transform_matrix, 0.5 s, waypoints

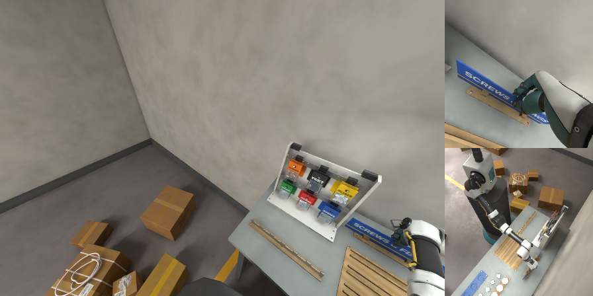R 610 -491 72, 0 0 -100, 96 -28 0, 0, tips 15 38 125, 24 53 126, 6 53 125, -10 40 66, -21 39 60. Base. Camera 71 33 751, 72 35 -60, 43 -90 0
matrix: 0.276 0.961 0.002 0.610 0.961 -0.276 -0.004 -0.491 -0.003 0.003 -1.000 0.072; gripper: 0.000; thumb: 0.015 0.038 0.125; index: 0.024 0.053 0.126; middle: 0.006 0.053 0.125; ring: -0.010 0.040 0.066; little: -0.021 0.039 0.060
base: 0.000 0.000 0.000

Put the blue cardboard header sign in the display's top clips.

matrix: 0.274 0.962 0.006 0.610 0.962 -0.274 -0.007 -0.491 -0.005 0.008 -1.000 0.096; thumb: 0.017 0.061 0.116; index: 0.021 0.041 0.121; middle: 0.005 0.045 0.121; ring: -0.010 0.040 0.061; little: -0.021 0.040 0.055
